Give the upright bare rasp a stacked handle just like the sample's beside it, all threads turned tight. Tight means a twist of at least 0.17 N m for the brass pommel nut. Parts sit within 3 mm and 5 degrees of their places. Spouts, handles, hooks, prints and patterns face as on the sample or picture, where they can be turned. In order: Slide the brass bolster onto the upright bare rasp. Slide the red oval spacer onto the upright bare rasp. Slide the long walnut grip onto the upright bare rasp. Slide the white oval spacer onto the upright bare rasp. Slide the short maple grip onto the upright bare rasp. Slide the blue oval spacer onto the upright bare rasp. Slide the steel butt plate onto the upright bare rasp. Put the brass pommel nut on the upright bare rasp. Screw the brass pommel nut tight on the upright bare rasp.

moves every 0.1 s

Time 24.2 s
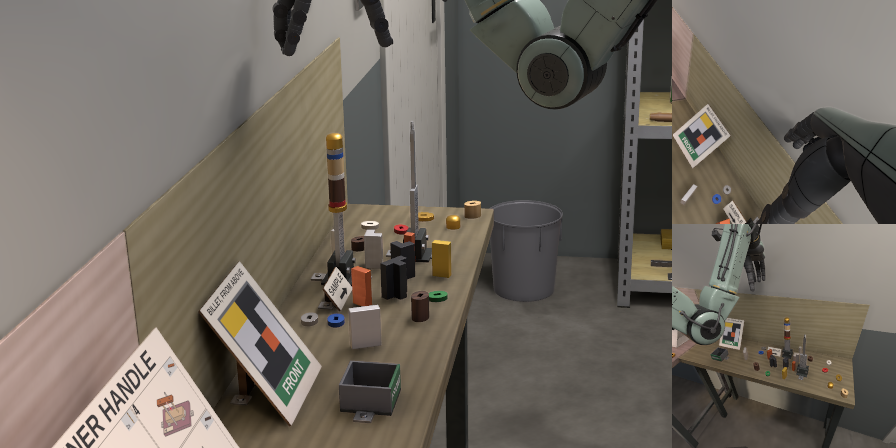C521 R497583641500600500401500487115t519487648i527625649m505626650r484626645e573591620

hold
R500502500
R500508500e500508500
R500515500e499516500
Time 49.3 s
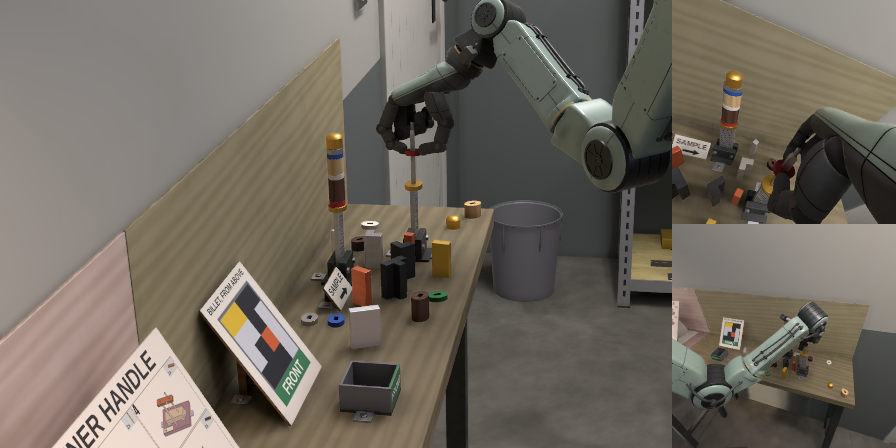C521 R526645697488597478411499546010t522535629i524575630m508554576r486552568e598626631

R500515500491500505500
R501515500494500503500
R501515500
R500514500
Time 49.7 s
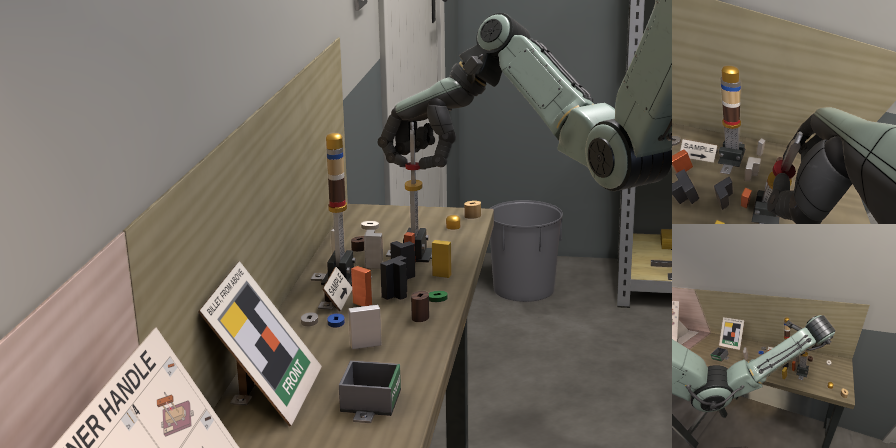C521 R526651697483593469411499546010t522535629i524575630m508554576r486552568e600626631

R500515500
R500514500
R500512500
R501508500500500500500
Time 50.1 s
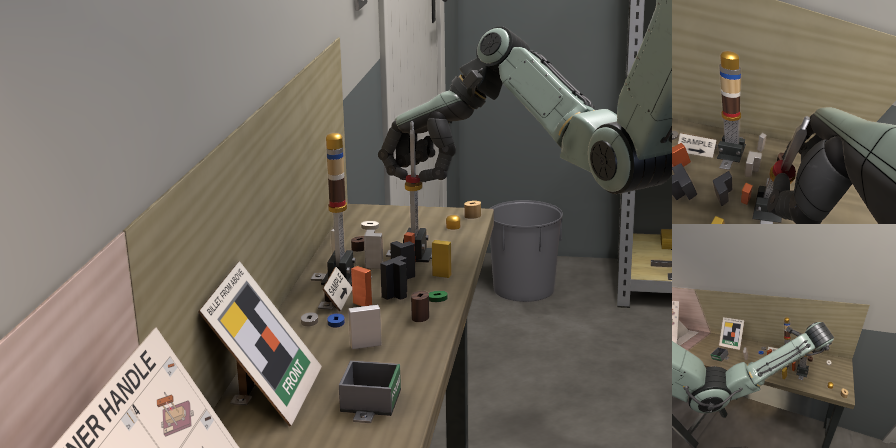C521 R526657697483593469411499546010t522535629i524575630m508554576r486552568e600627630

hold
hold
R500502500
hold
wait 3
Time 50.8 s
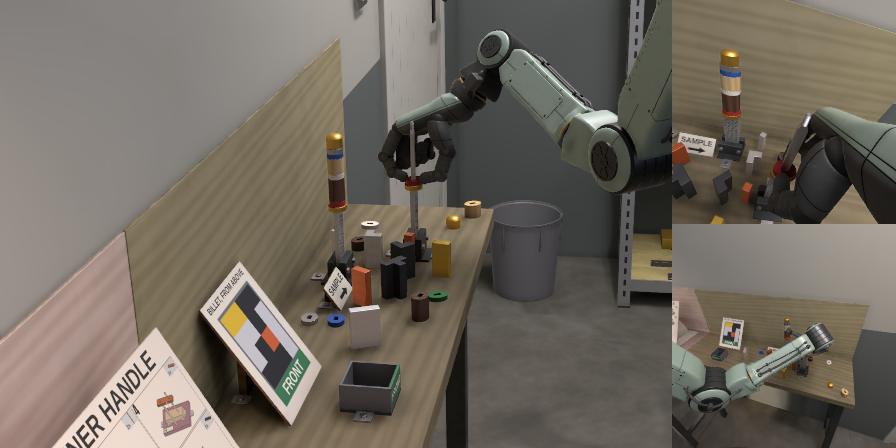C521 R526657697483593469411499546010t523535629i524575630m508554576r486552568e600627630

hold
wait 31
Rt499504499i501494497
Rt499500500i500499500
Rt500499500i500501500
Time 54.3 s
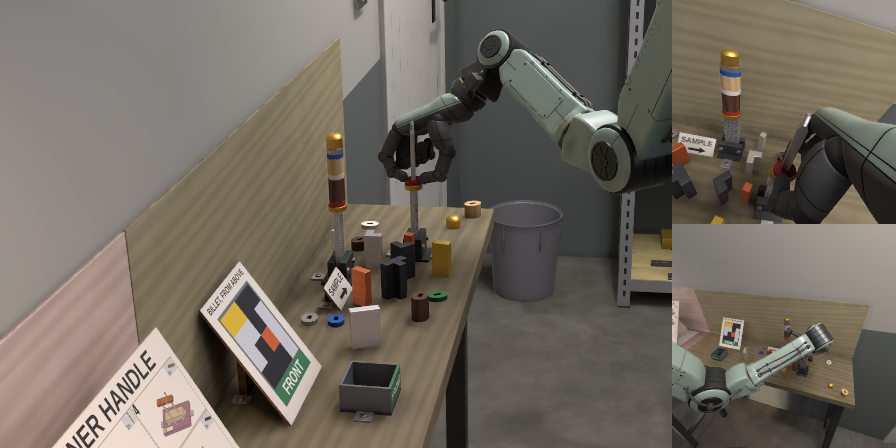C521 R526657697483593469411499546010t522535629i524575630m508554576r486552568e600627630

Rt500499500
R500501500t500498500i500501500
Ri500501500
Rt500494500i499506500m500500501r500500501
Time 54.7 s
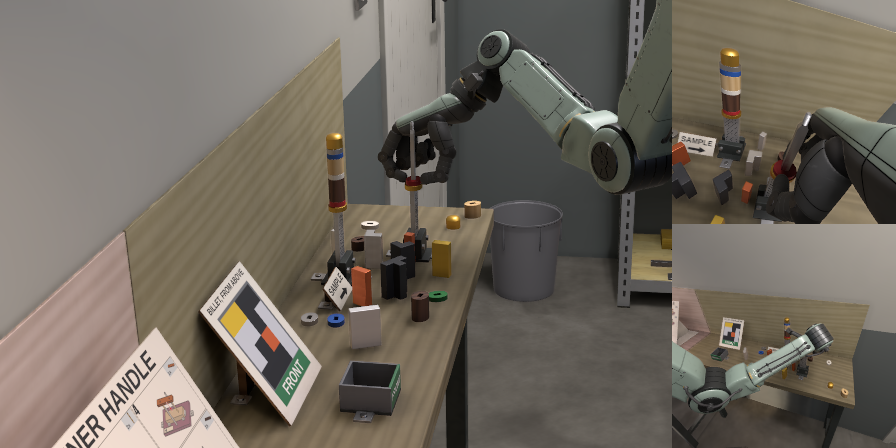C521 R526657697483593468411499546013t523533629i524577630m508554576r486552568e600627630

Rt500493500i499509500m500499506r500498505
Rt500496500i499509500m500500507r500499506
Rt499500500i500503500m500500507r500499506
R500495500i500499500m500500507r500499506
